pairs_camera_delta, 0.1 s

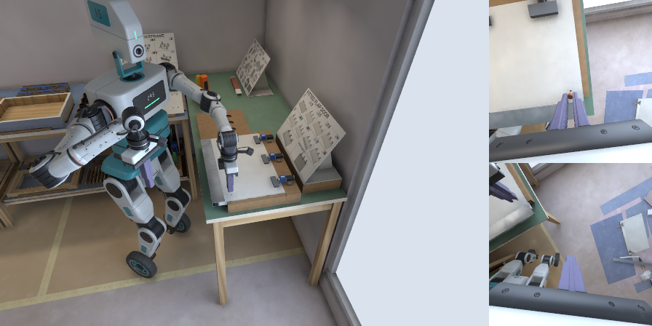R -331 70 1081, -1 77 64, -42 58 -70, 0. L -63 106 1346, -1 76 65, 22 63 -74, 12. Base. Camera 1028, 1 -77 -64

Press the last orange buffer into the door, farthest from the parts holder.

R: position x=+0 y=+0 z=+0 | L: position x=+1 y=+3 z=+2 rotation rx=-0.3 ry=+0.1 rz=+0.0 grip=-12 | base forward=+0 left=+0 turn_left=+0.0
